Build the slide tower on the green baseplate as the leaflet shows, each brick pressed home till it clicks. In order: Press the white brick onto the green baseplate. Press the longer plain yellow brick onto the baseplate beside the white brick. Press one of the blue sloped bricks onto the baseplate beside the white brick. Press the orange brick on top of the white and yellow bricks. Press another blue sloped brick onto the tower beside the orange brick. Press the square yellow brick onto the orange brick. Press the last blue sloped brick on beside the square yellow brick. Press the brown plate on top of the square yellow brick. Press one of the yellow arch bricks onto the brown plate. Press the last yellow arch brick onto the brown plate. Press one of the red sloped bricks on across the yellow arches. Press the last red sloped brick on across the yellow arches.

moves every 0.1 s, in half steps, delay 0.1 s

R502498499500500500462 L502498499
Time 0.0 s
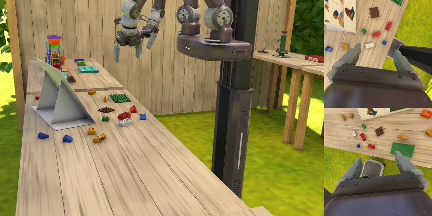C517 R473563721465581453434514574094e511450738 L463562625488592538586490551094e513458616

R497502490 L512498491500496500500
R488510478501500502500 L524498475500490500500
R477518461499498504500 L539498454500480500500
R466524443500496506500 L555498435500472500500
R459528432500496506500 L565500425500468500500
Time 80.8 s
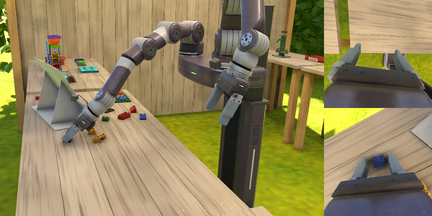C517 R407636569430572497495500600056e482549609 L543581487461592500477490597094e566473529

R503498503500500500460
R501498504500500500490
R501498502500500500490
R501498502500500500490
hold
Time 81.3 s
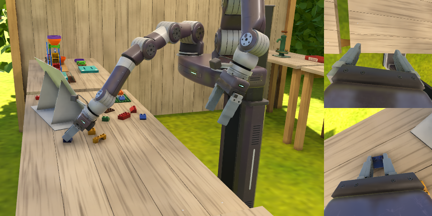C517 R407636569430572497495500600030e482549609 L543581487461592500477490597094e566473529

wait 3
R503474503
R503448505
R507424517500502500500
R513414534500506500500
R525422562500510500500
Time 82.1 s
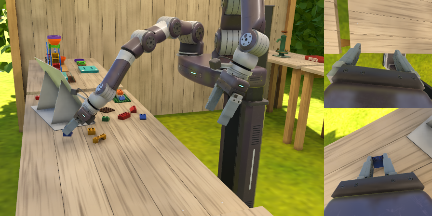C517 R407629569430571497495500600030e482538609 L542581487461592500477490597094e566473529

R535440586500516500500
R542458601500518500500
R545466604501520498500
R545472604501520498500
R545474604502520499500
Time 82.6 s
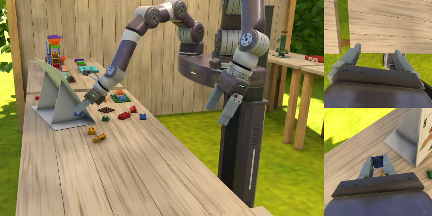C517 R416613590430571505508501600030e485516617 L543581487461592500477490597094e566473529

R547476605502520499500
R548476607502522499500
R548478607500522500500
R548480607500522500500
R549482607502522499500
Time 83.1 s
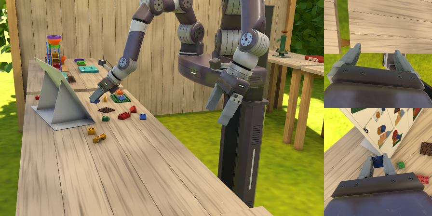C517 R428606617432571517525501597030e490503628 L543581487461592500477490597094e566473528

R549484607502524499500
R548486607502524499500
R548486607500526500500
R548486609500528500500
R547490612502530499500
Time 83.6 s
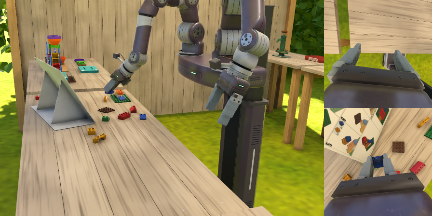C517 R440602644437572530544501590030e494496639 L543581487461592500477490597094e566473528

R543494613502532499500
R539498614502534499500
R529502616500534500500
R522506618500536500500
R511510617502538499500
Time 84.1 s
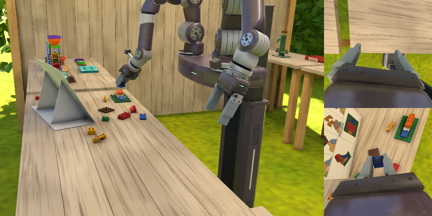C517 R450601673448572546567500575030e495493652 L543581487461592500477490597094e566473528

R500514616502536499500
R489518615502534499500
R483522612502532499500
R480528609501530502500
R479532605501528502500
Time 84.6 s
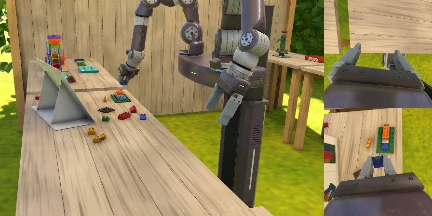C517 R448606702465572560586499551030e487498667 L543581487461592500477490597094e566473528

R480542596500522500500
R481552584502518499500
R487552559502512501500
R493544535501506502500
R498526517
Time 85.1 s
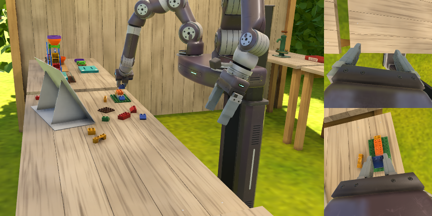C517 R443618725477572566594499533030e479511681 L543581487461592500477490597094e566473528

R500508506
hold
hold
hold
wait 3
R501502504
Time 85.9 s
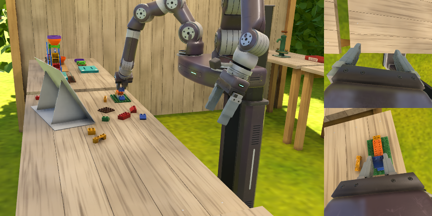C517 R442621727477572566594500533030e478515683 L543581487461592500477490597094e566473528

R502506506
R500516508
R500526508
R500526508
R500522508
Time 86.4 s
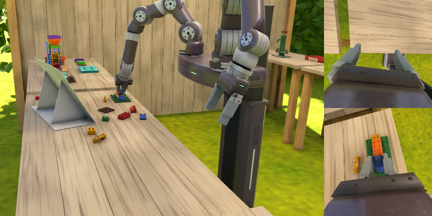C517 R442625728478572566595500533030e477518684 L543581487461592500477490597094e566473528

R499516504
R501512502
R502506499
hold
hold
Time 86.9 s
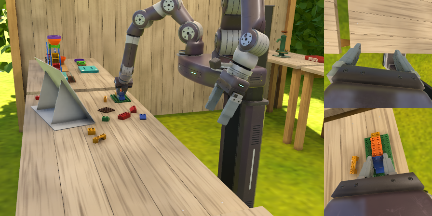C517 R442628729477571566594500533030e477522685 L543581487461592500477490597094e566473528

hold
hold
R502500501
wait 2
R502502501
R502506501
R504510501498500501500
R504516501
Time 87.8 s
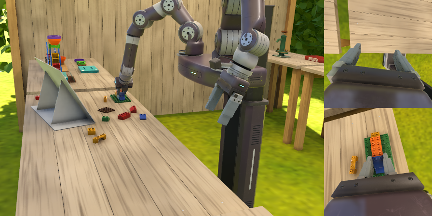C517 R442629729477571566594500533030e477522685 L543581487461592500477490597094e566473528

R505520503
hold
hold
hold
R502508501
R502502501498500499514
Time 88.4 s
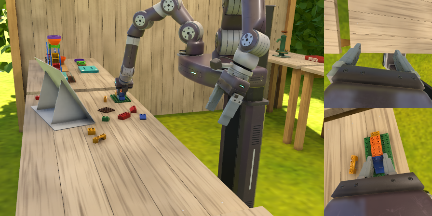C517 R442629729476571566594501533030e477523685 L543581487461592500477490597094e566473528

hold
hold
R500498500
hold
hold
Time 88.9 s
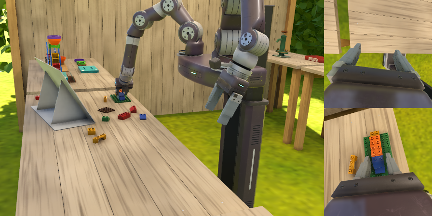C517 R442630729477572566594500533044e477523685 L542581487461592500477490597094e566473528

hold
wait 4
R500478500
R498456494500498500500
R496444470500490500500
R494448439500482500511
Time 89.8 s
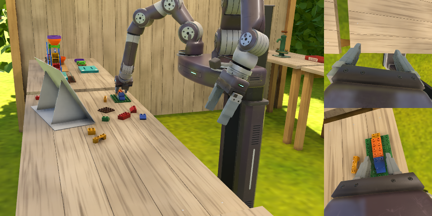C517 R442625728476572565594501534044e478519684 L542581487461592500477490597094e566473528

R491466413500472500500
R489488397499466498500
R487498392499464498500e527496439 Le500498500
R487500390498464499500e542502439 Le499500498
R489500389498464501500e539500444
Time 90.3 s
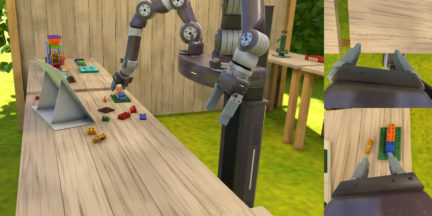C517 R440618709463572559585500553055e483511671 L543581487461592500477490597094e566473528

R489500389498464501500e525498448
R489500389498464499500e518496450
R489500389498464499500e514494453
R489500389498464499500e514498451
R488498387498464499500e512500453
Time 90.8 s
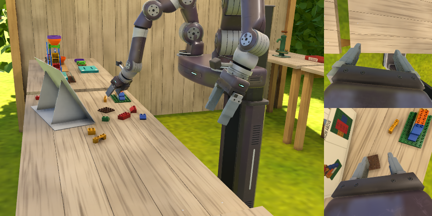C517 R437618677446573542562500579055e489510657 L543581487461592500477490597094e566473528

R488498387498464499500e513500455
R490498387498462501500e511502456
R491500389498462501500e511504458
R491500389499464498500e512506461 Le499502498
R490498387499464498500
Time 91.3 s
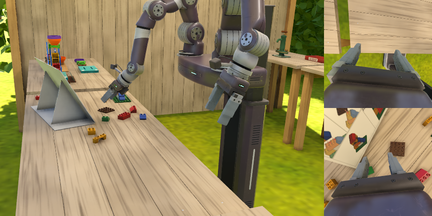C517 R434617648436573523534500594055e492510645 L543581487461592500477490597094e566473528

R492498386498464499500
R493500388498462499500
R493498388498462499500
R493498388498464499500
R493500388499464498500
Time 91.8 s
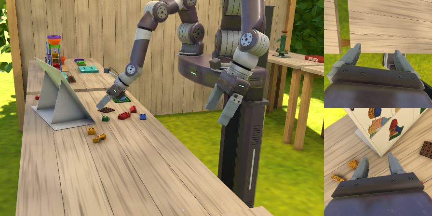C517 R432617618433574502502499600055e494512635 L543581487461592500477490597094e566473528

R492504392499464498500
R490508401498468499500
R488518431498478501500
R487526460498488501500
R493520483498494501500
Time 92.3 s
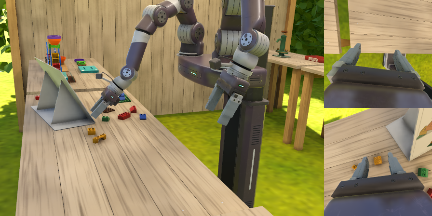C517 R430619593435575484476499597055e493517627 L543581487461592500477490597094e566473528

R497506495
hold
hold
hold
hold
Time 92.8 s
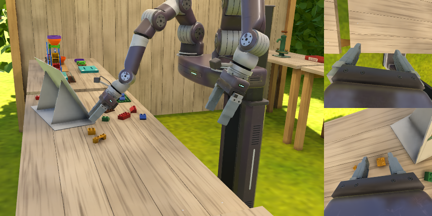C517 R428622590436575482473500596055e492520626 L543581487461592500477490597094e566473528

R492518502500498500500
R486536504
R488548503
R495550503
R499544504
R501532504
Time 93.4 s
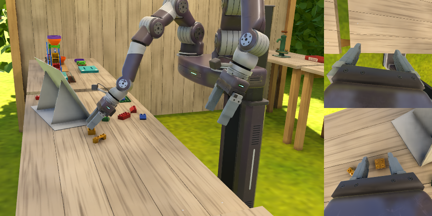C517 R426631590436575482472500596055e490529626 L542581487461592500477490597094e566473528

R502516501
hold
R501498502
R501498504500500500460
R501498502500500500460
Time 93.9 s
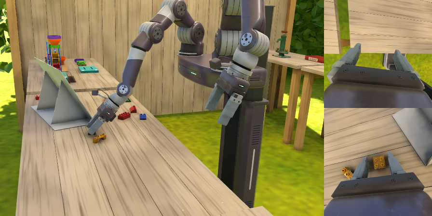C517 R426636590436575482472500596055e489533625 L543581487461592500477490597094e566473528

R501498502500500500465
hold
hold
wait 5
R501474504
R502450506
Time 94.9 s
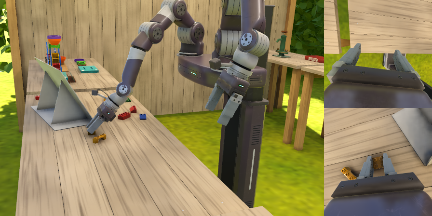C517 R426636591436575482472500596030e489533625 L543581487461592500477490597094e566473528

R503428520500504500500
R503420541500512500500
R505432571499522498500
R506454598500530500500
R508470614500534500500
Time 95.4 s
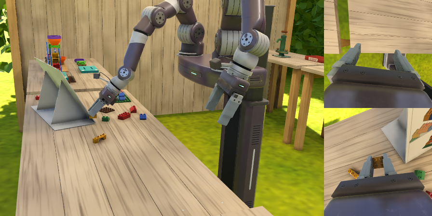C517 R426619598435575486480501598030e492517630 L543581487461592500477490597094e566473528

R509476618502534499500
R509478618502534499500
R511480617502536499500
R511482619502536499500
R511486619502536499500
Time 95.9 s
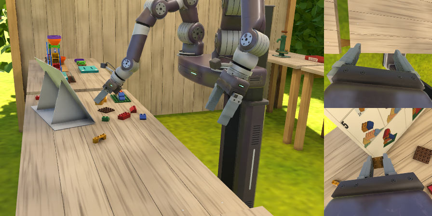C517 R428612630434575508512500599030e493508641 L543581487461592500477490597094e566473528

R509486620500536500500
R511486619500536500500
R514488621502536499500e492486539
R513490619502536499500e488486539 Le499496498
R513490619502536501500
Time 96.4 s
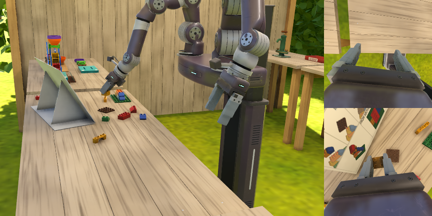C517 R431609660440575527542500591030e493503652 L543581487461592500477490597094e566473528

R513494619502536501500
R514494621502536499500
R515496618500536500500
R517496618500536500500
R515498618502536499500
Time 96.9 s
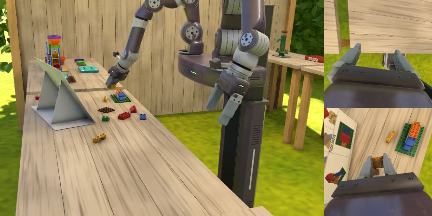C517 R434608690451575544568501574030e491502664 L543581487461592500477490597094e566473528

R515500616502536499500
R517502616502536499500
R517504616500536500500
R516506614500534500500
R515516608502532499500
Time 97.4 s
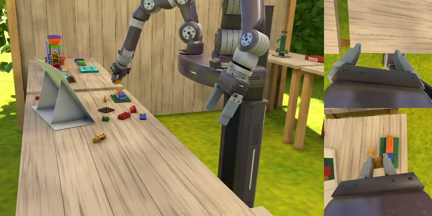C517 R437608717466575556585500552030e487503678 L543581487461592500477490597094e566473528

R514526598502530499500
R509534570502520499500
R503536543501510502500
R501522518
R502508506
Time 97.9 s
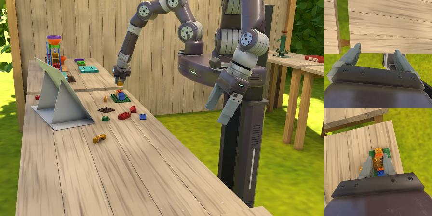C517 R439616739478575563594500533030e483512689 L542581487461592500477490597094e566473528

hold
hold
hold
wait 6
R499510504
R498522509
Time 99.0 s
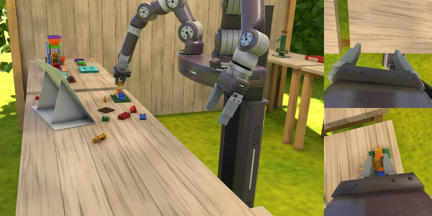C517 R439616739478575563594500533030e482513689 L543581487461592500477490597094e566473528

R498528509
R499526504
R499520502
R501514502
hold
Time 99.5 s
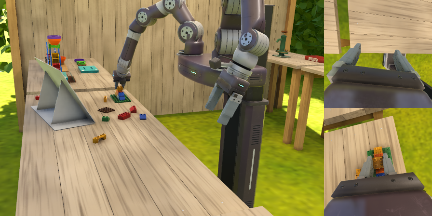C517 R438623740478575563594500533030e481519691 L543581487461592500477490597094e566473528

R502502499
hold
hold
hold
R502500501
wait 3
R501500504
R503502503
R502506501
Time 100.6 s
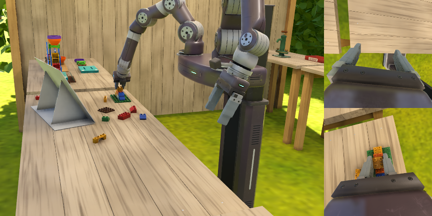C517 R438624741478575563594500533030e481520691 L543581487461592500477490597094e566473528

R502510501
R502516501
R502518501498500499500
R502516501
hold
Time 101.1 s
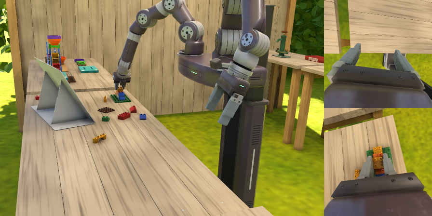C517 R438625741478574563594500533030e481521691 L543581487461592500477490597094e566473528

hold
R502508499
R502502499498500501514
hold
R500500500
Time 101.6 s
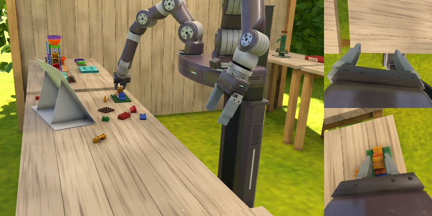C517 R438625741478574563594500533044e481521691 L543581487461592500477490597094e566473528

hold
hold
hold
hold
R501480502500502500500
R501458504500504500512
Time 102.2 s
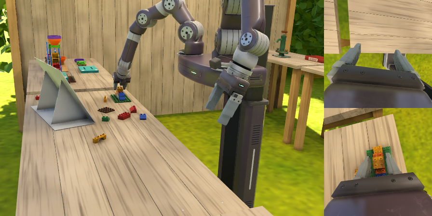C517 R438625741478575563594501533044e481521691 L543581487461592500477490597094e566473528

R501432510500510500500
R506420515500518500500
R528428513499530498500
R556452508499540498500
R576494498499540498500
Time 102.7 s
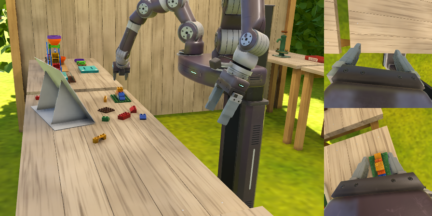C517 R439611742484575564597501524056e482508690 L543581487461592500477490597094e566473528

R584530490500532500500
R579554485500524500500
R564560485500516500500
R544554488501510498500
R527540493499506498500
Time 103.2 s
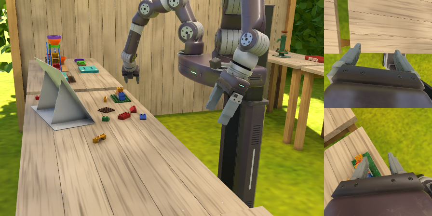C517 R458615741502575566600501496056e484511690 L543581487461592500477490597094e566473528

R514522496500504500500
hold
hold
hold
B498503502
